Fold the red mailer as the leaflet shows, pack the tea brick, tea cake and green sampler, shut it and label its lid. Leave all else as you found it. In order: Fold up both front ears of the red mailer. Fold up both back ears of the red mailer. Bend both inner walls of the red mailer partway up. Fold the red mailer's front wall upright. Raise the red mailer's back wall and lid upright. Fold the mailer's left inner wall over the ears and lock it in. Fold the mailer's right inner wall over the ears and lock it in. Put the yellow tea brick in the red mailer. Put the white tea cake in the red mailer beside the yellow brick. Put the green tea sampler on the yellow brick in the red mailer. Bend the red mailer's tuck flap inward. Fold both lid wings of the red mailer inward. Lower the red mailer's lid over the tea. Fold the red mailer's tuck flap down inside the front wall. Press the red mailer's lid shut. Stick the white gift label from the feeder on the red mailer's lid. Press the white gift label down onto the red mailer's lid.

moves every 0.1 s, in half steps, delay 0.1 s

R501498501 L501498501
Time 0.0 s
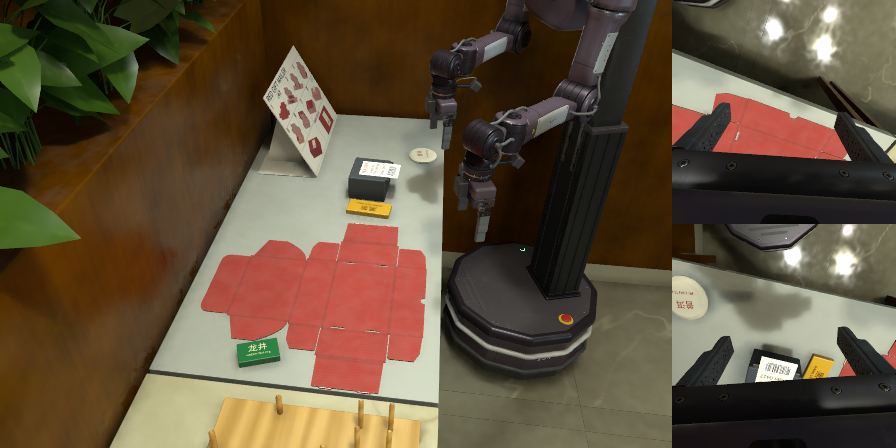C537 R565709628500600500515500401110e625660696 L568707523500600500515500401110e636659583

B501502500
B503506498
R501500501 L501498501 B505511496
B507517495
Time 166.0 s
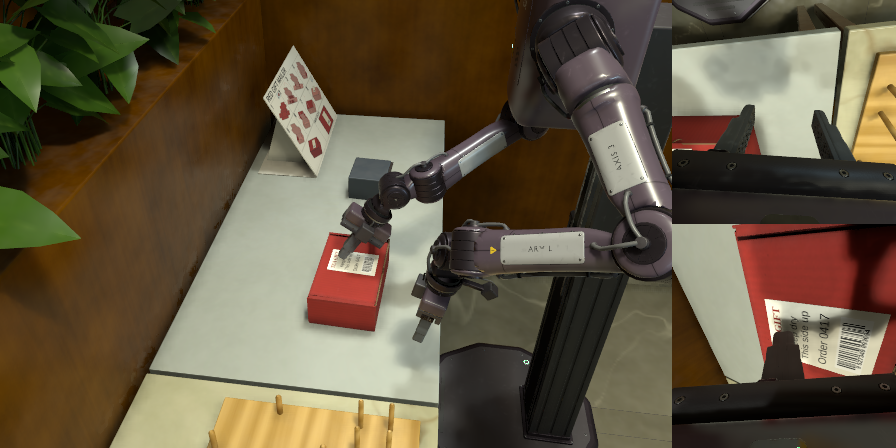C537 R493733527446584498583553483000e600660564 L535724461480597511466503406060e598624402

R493516504
R501512502
hold
hold
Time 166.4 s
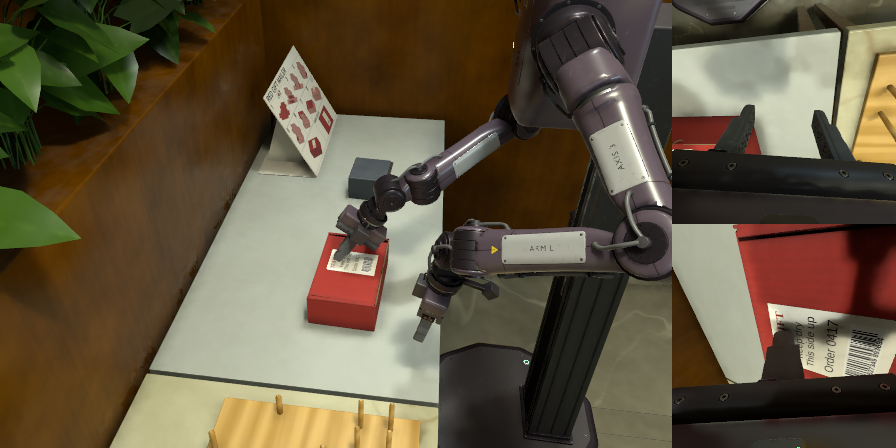C537 R492734527445583498582554483000e598660565 L535724461480597511466503406060e598624402

hold
R502492501499498498511 L501498502500500500540
R505474503499500498528 L501498502500500500540
R505456503 L502498501500500500540
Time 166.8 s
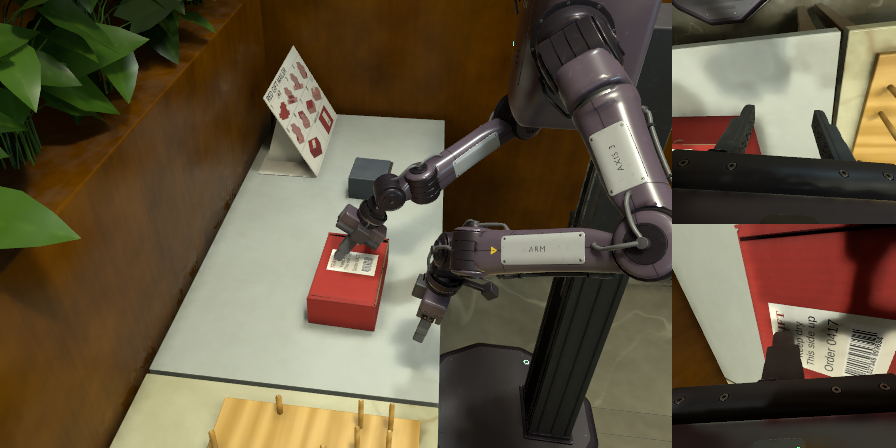C537 R492732528446584498583553483000e599660565 L535724461481597511466504406060e598624402

R509448504498504499540 L504498501500500500540
R517450508497508497540 L504498501500500500540
R528456511497510497540 L502498501500500500539
R540460518496510499540
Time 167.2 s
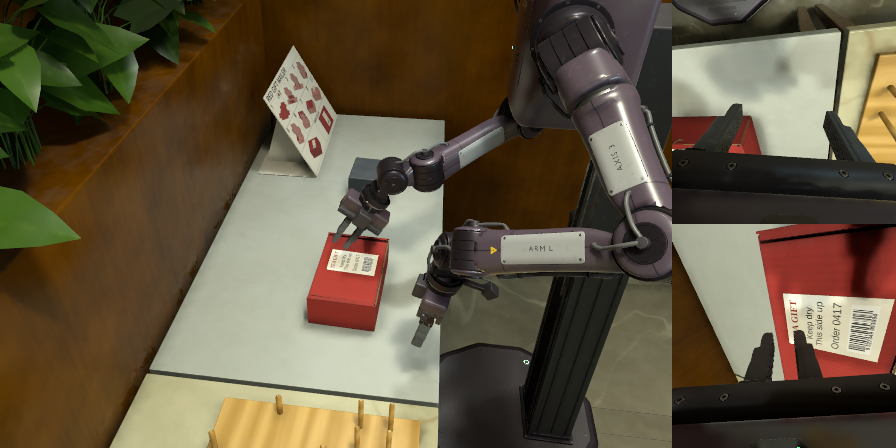C537 R495721529447585499583551478035e603660567 L535724461481598511466504406099e598624402

R552464525496510499540
R566466528495510497534
R575470533495510497537e561494527
R587476538497510497500e571488532
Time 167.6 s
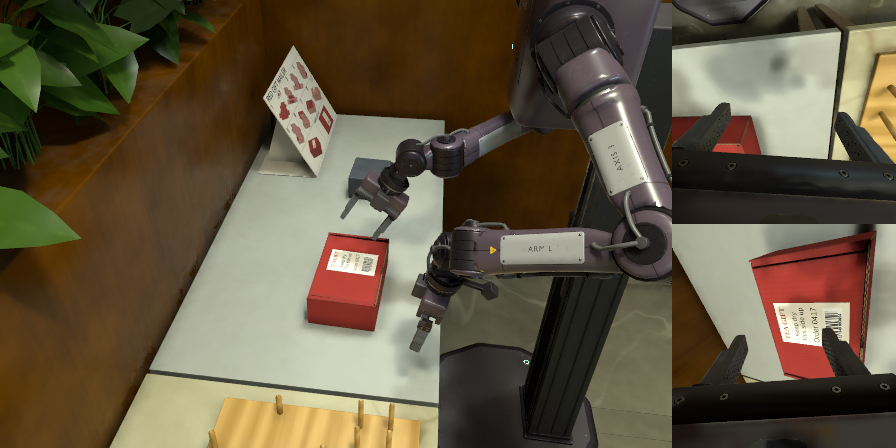C537 R509714535449586499582549470092e615660573 L535724461481598511466504406110e598624402

R594482541497510497517e575482538
R582488536498508499500
R561494527498506499500
R531500516
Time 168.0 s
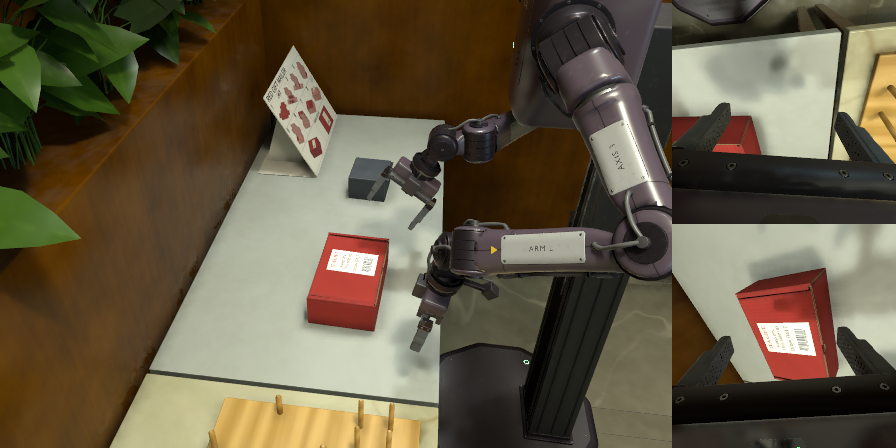C537 R527711542450587500581547464109e630656581 L535724461481597511466504406110e598624402

hold
R502500501
hold
R502500501
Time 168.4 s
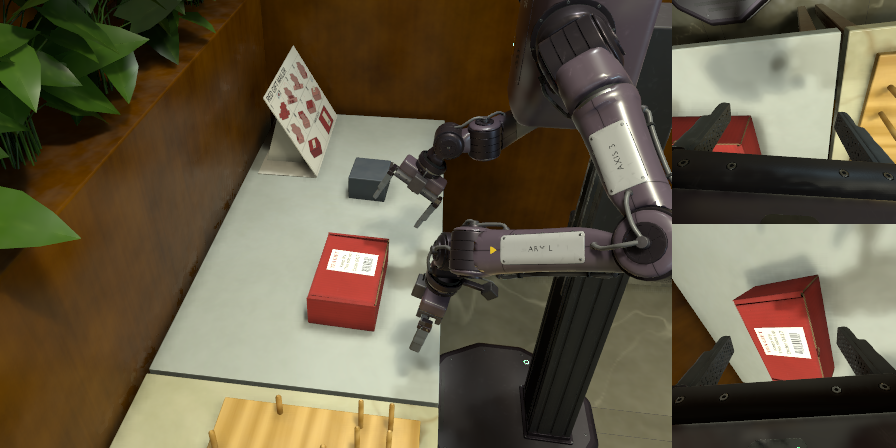C537 R528711543450587501581546463109e631655581 L535724461481598511466504406110e598624402

hold
L505498503
L505498505
hold
hold
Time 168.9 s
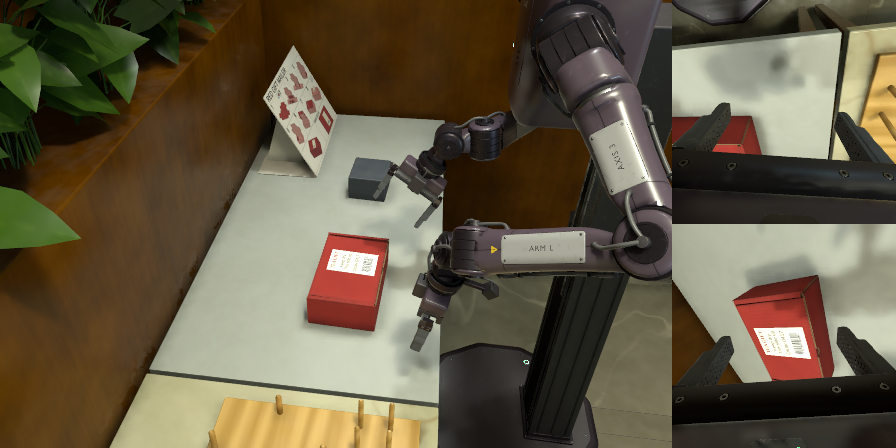C537 R528711543450587501581546463109e631655581 L535724461481598511466504406110e598624402

hold
hold
hold
hold
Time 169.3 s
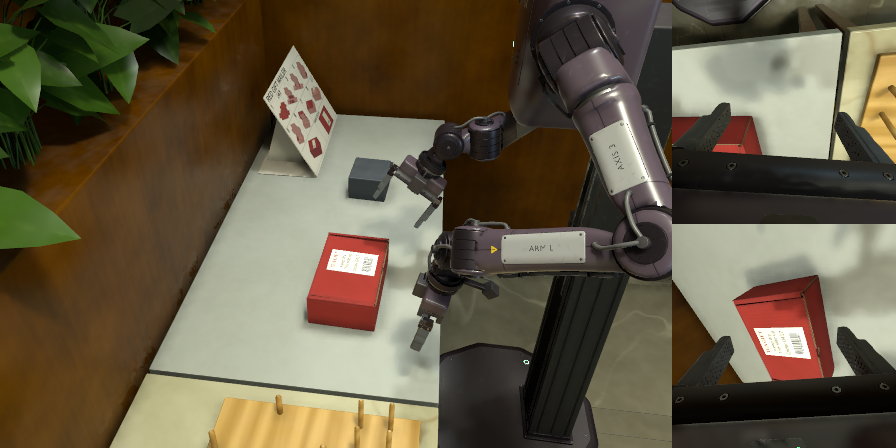C537 R528711543450587501581546463109e631655581 L535724461481598511466504406110e598624402

hold
hold
hold
hold
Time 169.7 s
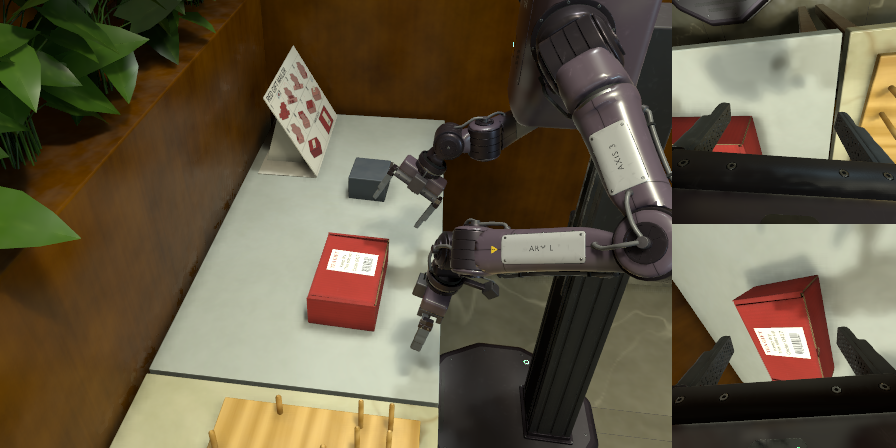C537 R528711543450587501581546463109e631655581 L535724461481598511466504406110e598624402

done
